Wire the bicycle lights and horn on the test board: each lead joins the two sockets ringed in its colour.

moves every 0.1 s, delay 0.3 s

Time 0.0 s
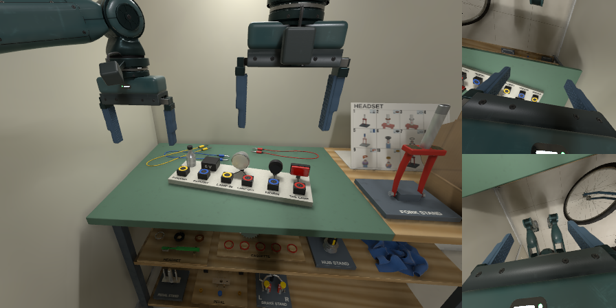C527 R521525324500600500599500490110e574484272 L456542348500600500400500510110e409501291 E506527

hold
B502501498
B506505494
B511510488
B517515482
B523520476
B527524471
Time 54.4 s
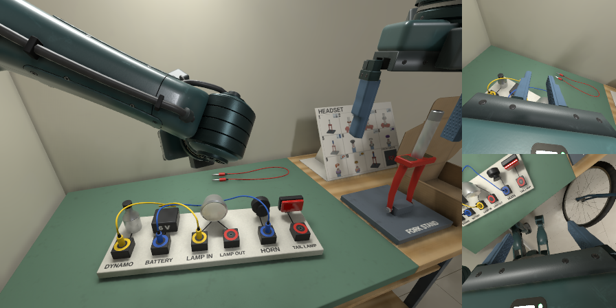C527 R560526316500600501599500490110e603489255 L476542347459543580589500545032e433486288 E506527

B502478574
B502477577
B502476578
B502476580
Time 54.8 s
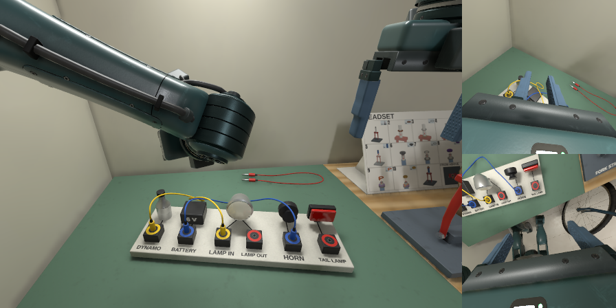C527 R560526316500600501599500490110e603489254 L476542347459543580589500545032e433486289 E506527

B502476580
B502476578
B502477576
B502479572
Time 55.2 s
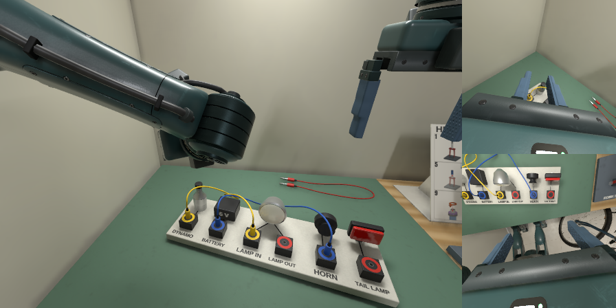C527 R560526316500600501599500490110e603489254 L476542347459543580589500545032e433486289 E506527

B501480568
B501481562
B501483555
B501486547
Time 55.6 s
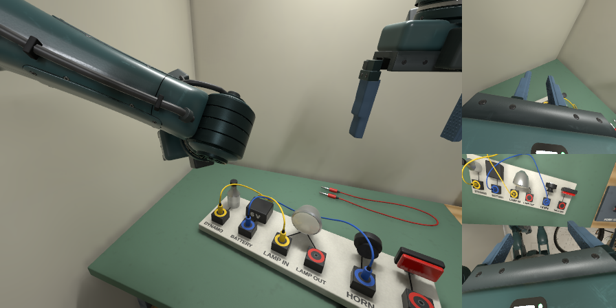C527 R560526316500600501599500490110e603489254 L476542347459543580589500545032e433486289 E506527

B501489539
B500491531
B500493522
B500496511
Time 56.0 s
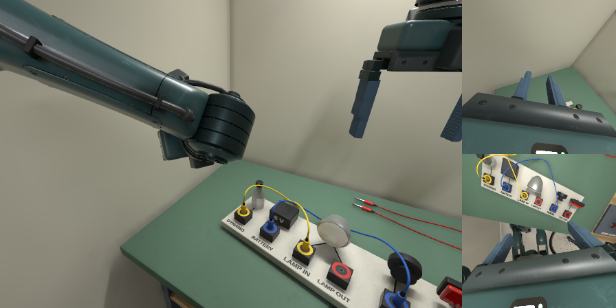C527 R560526316500600501599500490110e603489255 L476542347459543580589500545032e433486288 E506527

hold
hold
hold
hold
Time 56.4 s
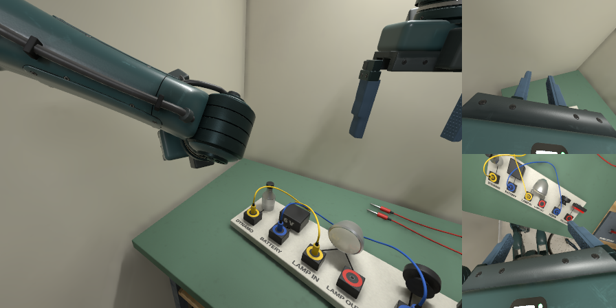C527 R560526316500600501599500490110e603489257 L476542347459543580589500545032e433486287 E506527

E499500
E485502
E457505
E423509
E394512
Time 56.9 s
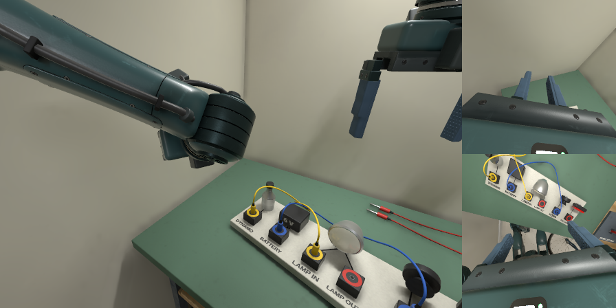C527 R560526316500600501600500490110e604489257 L476542347459543580589500545032e433486287 E506527

E376514
E373514
E387512
E415509
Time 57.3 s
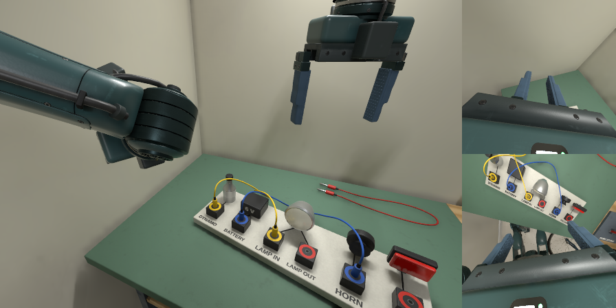C528 R541526326500600501599500510110e596489277 L453542340444543570578500563032e422486272 E494528

hold
hold
hold
hold
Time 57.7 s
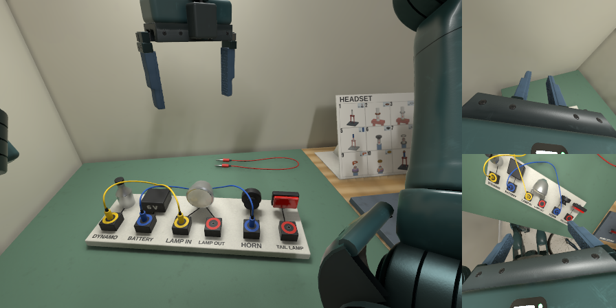C531 R487524333499600501581500559110e559487318 L404540301416543533536500593032e411484227 E464531

hold
hold
hold
hold
R498501499499500501500
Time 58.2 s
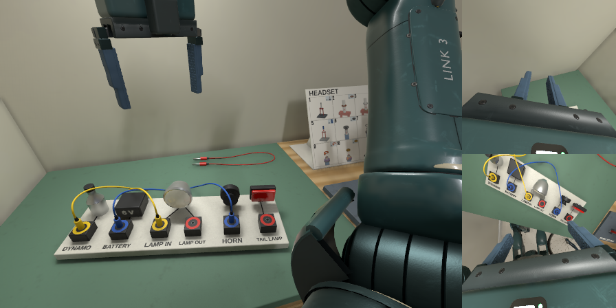C532 R474524331499600500573500568110e548487324 L396540289413543523525500597032e412484216 E457532

R494503498497501503500
R489506497495503505500
R484508495492504507500
R479510493489505510500
R475510492487507513500e501510509
R471509491484510514500e501511510
